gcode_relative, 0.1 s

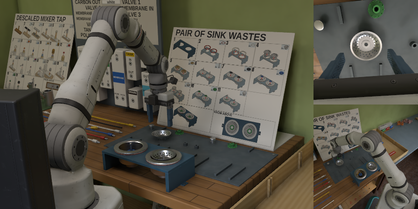R 674 -85 72, 0 0 -100, -40 -92 0, 85. Camera -828 -525 618, 92 27 -29, 27 -96 -5

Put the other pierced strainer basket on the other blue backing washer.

G4 P0
